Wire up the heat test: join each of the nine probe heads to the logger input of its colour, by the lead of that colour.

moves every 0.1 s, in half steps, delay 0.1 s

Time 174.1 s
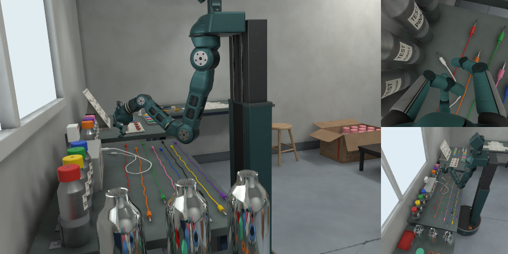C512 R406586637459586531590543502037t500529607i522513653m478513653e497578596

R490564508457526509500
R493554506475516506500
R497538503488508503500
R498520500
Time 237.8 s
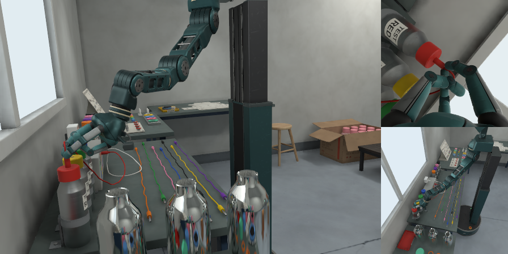C512 R424553437426544449464410475017t500529606i508505652m491505653e488505520

Ri491495495m512493493
Rt500500501i486492492m516491489
R496520499i482490488m520489486
R498514500i480488487m520488486
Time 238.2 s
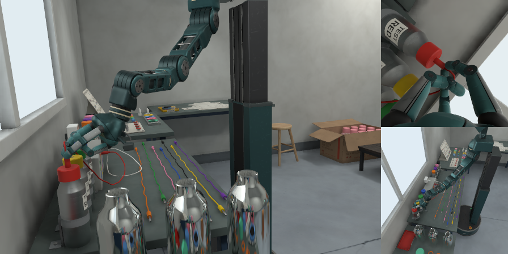C512 R424553437426544449464410475017t500530606i509505652m491505652e488504520

R498506500i480488485m520488485
R498500500
R498498500
R498498500
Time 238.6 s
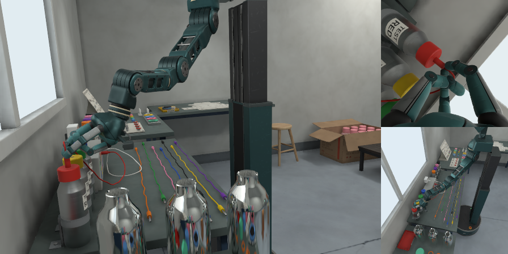C512 R424553437426545450463411474016t500529607i508505652m491505652e488505520

hold
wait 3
R498498500
hold
R496498499
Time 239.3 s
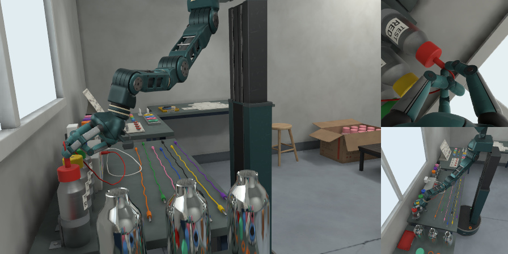C512 R423553437427546450462411474016t500530606i508505651m491505651e488505520

hold
hold
Rt500500499i508504500m492504500
Ri510506499m490506499
Ri510506499m490506499
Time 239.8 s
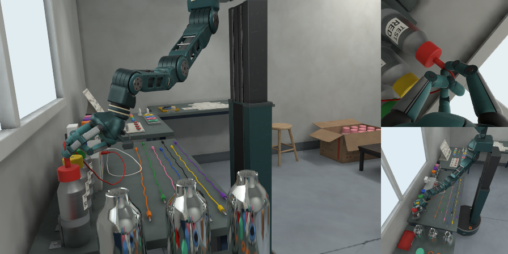C512 R423553437427546450462411474019t500530606i510506651m489506651e487504520

R500500502i508505500m491505500
Rt500500501i501501502m498501502
Ri498499502m502499502
Rm503498502
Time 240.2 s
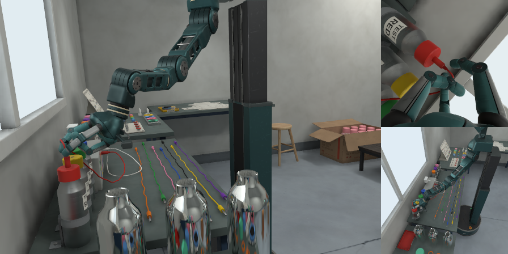C512 R423552437426546450462411474032t500530606i519511651m481511651e487504520

Ri497498500
Ri498499500
hold
hold
hold
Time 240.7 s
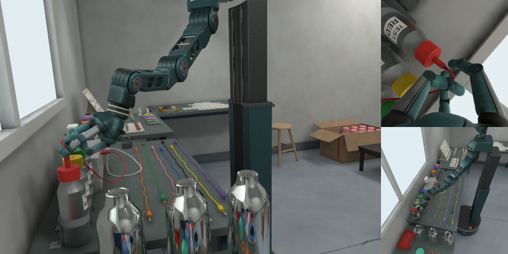C512 R423553437426546450462411474027t500530607i515509652m484509652e487504520

hold
R502500500
hold
hold
hold
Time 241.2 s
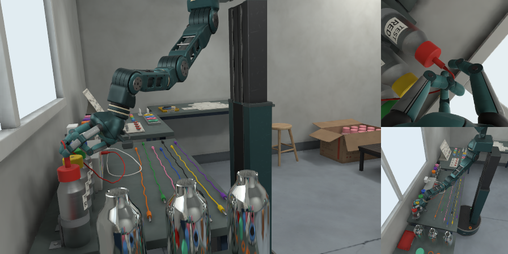C512 R423553437426546450462411474027t500530607i515509652m484509652e488505520

R512496508
R526492515498502498500
R543492529492506490500
R556496541483510479500
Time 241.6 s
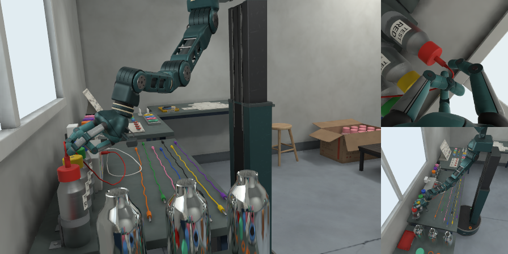C512 R428551440427547450459412477027t500529607i515509652m484509652e491512524

R559514544473518463500
R555532543464528448500
R546546543464536440500
R540552542470540437500
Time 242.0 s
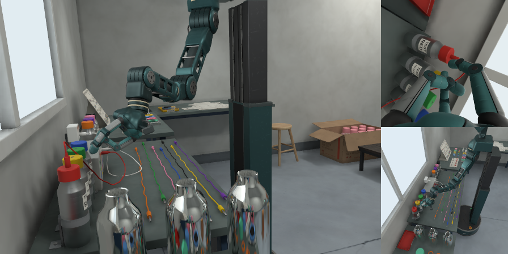C512 R440556448434556450434425502027t500530607i515509652m484509652e494522533

R534552542474542436500
R532552542478544437500
R529550541480544437500
R529548539482544436500
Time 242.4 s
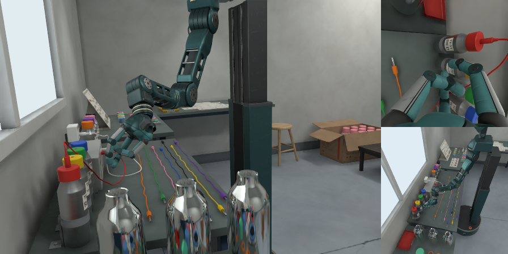C512 R449569458452577457414471543027t500529607i515509652m484509652e495531546

R527546537484542436500
R527546537486544436500
R527546539490544435500
R527548539492544434500
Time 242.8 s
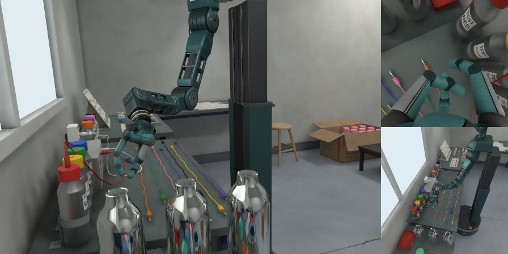C512 R455579466479589459430515570027t500530607i515509652m484509652e495535554

R525548538493544438500
R522550536495542442500
R520558526497534449500
R518564515498528462500
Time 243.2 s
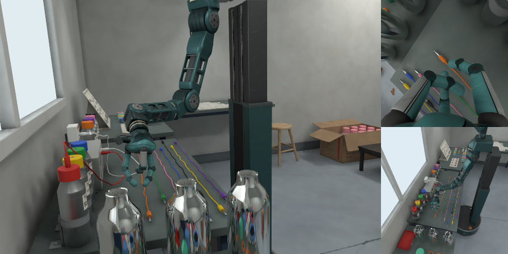C512 R461590473506590457467542584027t500530607i515509652m484509652e496538561

R511554506500516480500
R506538501500506492500
R502520498
hold
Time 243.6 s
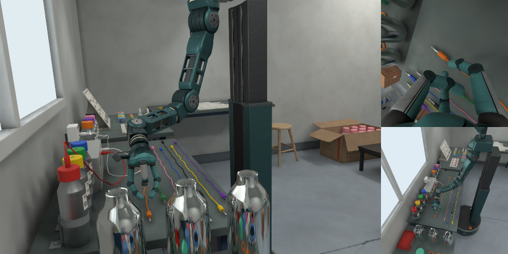C512 R463599473512589456478545586027t500530607i515509652m484509652e496537561

R500502500
hold
hold
hold
R506512482500502500500
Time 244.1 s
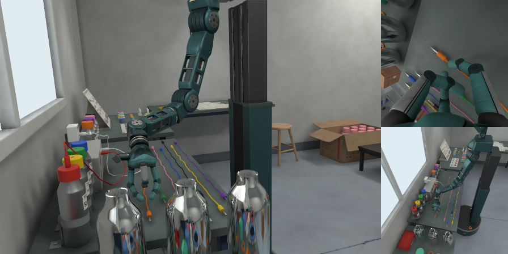C512 R463599473512589456478545586027t500530607i515509652m484509652e496537560

R512524469498504500500
R512528469
R507526476
R503522485
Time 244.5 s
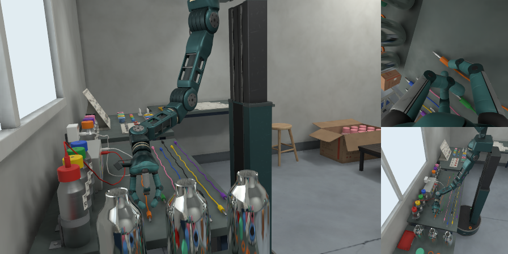C512 R465605467511589455479546586027t500529607i515509652m484509652e493535555

R502518491
R501514496
R500512498
R500508498
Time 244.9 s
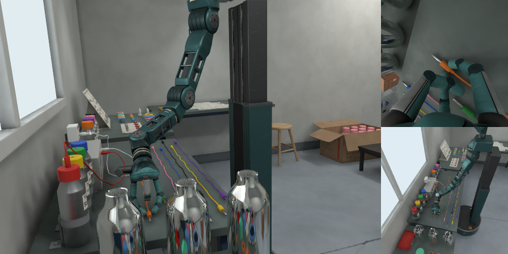C512 R465608466511589455479546586027t500530607i515509652m484509652e492532552

hold
hold
Ri501500501m500500501
hold
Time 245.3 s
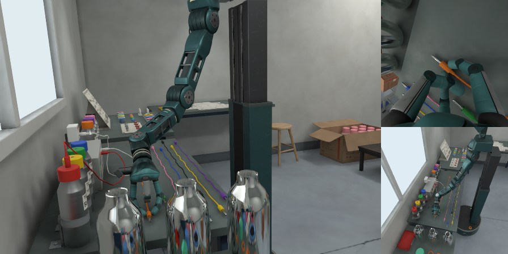C512 R465608466511589455479546586026t500530607i515509652m485509652e491532551

Ri502501502m499500502
hold
Ri492495500m509495500
Ri479488487m521488487
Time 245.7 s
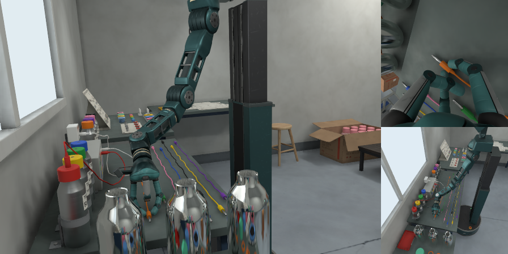C512 R465608466511589455479546586024t500530607i514508653m486508653e491532551

Ri481489487m519489487
Ri483491488m517491488
Rm516492489
Ri484491490m516492490
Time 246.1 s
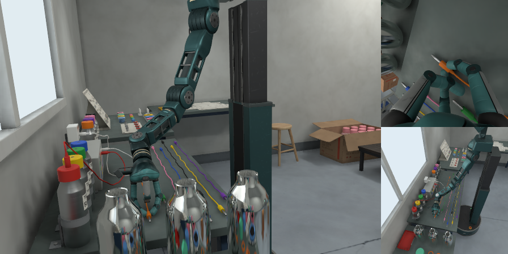C512 R465609466511589455479546586021t500530607i512507652m489507652e491532551

Rm516492490
hold
hold
hold
R500482500
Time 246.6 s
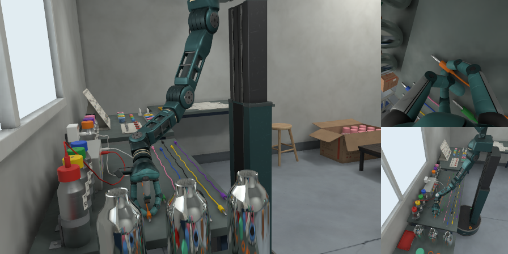C512 R465609466511589455479546586021t500530607i512507652m489507652e491532551

R496458501498500498500
R490430510495504495500
R485410526494510491500
R476394548489516488500
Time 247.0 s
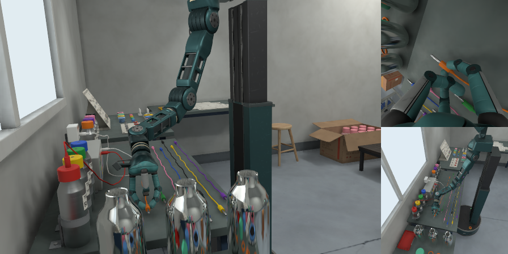C512 R464600466512588454481548586021t500530607i512507652m489507652e494535556

R468388568484522485500
R463392582484526483500
R460396591486526485500
R462406598490528490500
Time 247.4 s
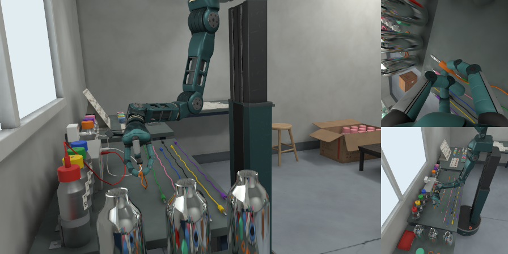C512 R458575482512581442501558582021t500529607i512507652m489507652e503542573

R462416605494530493500
R460434615499538494500
R458450624503544493500
R459470630507550492500
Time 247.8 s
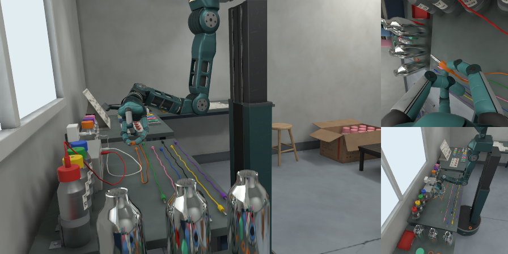C512 R449558505500578438525560576021t500530607i512507652m489507652e512544582

R459486632508556490500
R458498634510560488500
R456506635510564488500
R453514633510566488500
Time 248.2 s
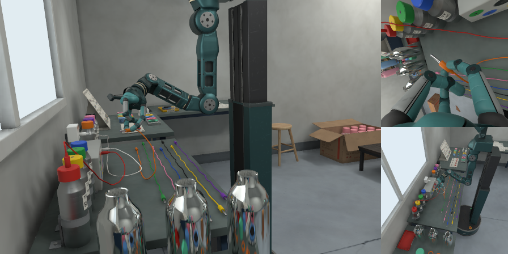C512 R441555534483582445558553562021t500529607i512507652m489507652e522544586

R451522630508568488500
R442538617504566489500
R434556599500562492500
R438570565499546494500
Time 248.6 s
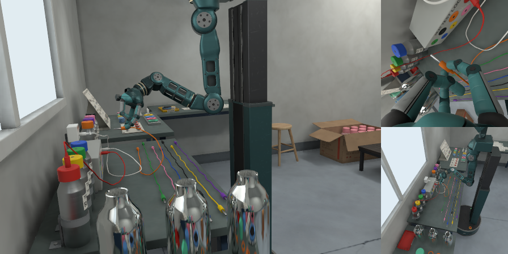C512 R430561560467585460584546528021t500530607i512507652m489507652e525544585

R452574531500530498500
R471560506502516500500
R485542497
R495522497
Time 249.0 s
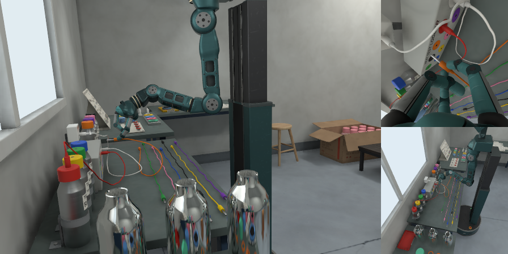C512 R422574566462586466589544511021t500530607i512507652m489507652e524544585

R498510498
hold
hold
hold
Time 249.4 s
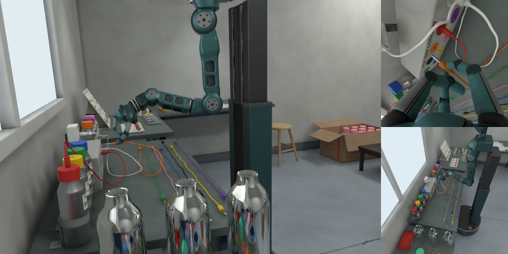C512 R421576566462586466589544511021t500529607i512507652m489507652e524544585

hold
hold
R499520496500502500500
R498538490
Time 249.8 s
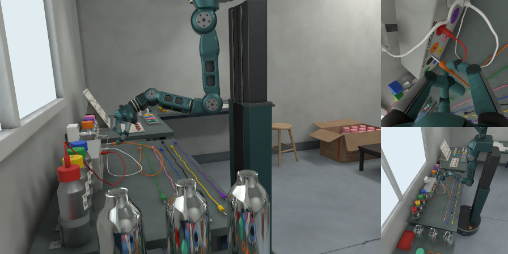C512 R421577566462586466589544511021t500530606i512507652m489507652e524544585

R497546486
R493542485
R489534488
R488522490
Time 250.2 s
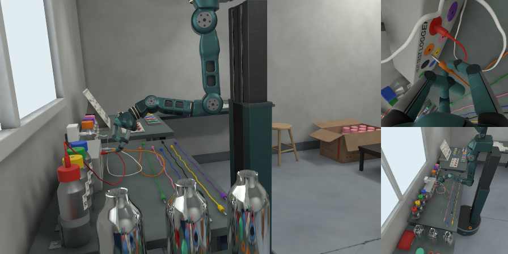C512 R420585564462586467589544510021t500530607i512507652m489507652e524544586

R486510493
R485502495
R487500495
R489500496
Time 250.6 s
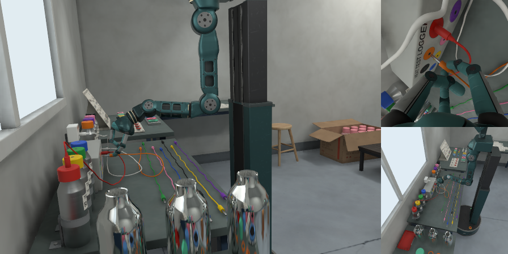C512 R417588562461586467589544510021t500530607i512507652m489507652e520544586

R489500496
R489500496
hold
hold
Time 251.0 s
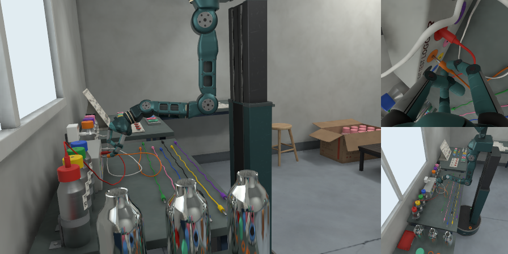C512 R414588561462586467589544510021t500530607i512507652m489507652e518544585

hold
hold
hold
R496500501
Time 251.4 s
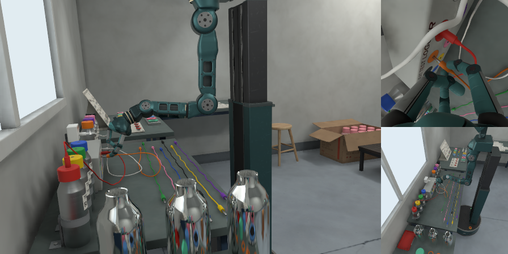C512 R414588561461586467589544510021t500530607i512507652m489507652e518544585

R492500500
R487498499
R487498497
R485498497
